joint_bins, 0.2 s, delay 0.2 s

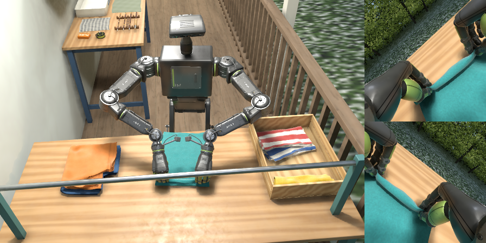R joints 86 33 -111 98 30 -48 88, 576 -82 841, 18 10 -98, 97 18 19, 1, tips 15 32 124, 20 48 125, 4 46 125, -12 47 121, -28 49 110. L joints 82 33 -105 98 30 -50 84, 575 74 843, 18 -10 -98, -97 17 -19, 0, tips 16 -36 125, 22 -50 125, 4 -50 126, -13 -47 121, -28 -49 109. Torso joints 393. Base. Camera 1587 90 2119, -75 -6 -66, -6 100 -3

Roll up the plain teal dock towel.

123 131 130 133 113 125 136 0 128 128 128 128 128 128 128 128 128 128 128 128 128 128 128 124 130 129 132 115 126 135 0 128 128 128 128 128 128 128 128 128 128 128 128 128 128 128 128 128 128 128
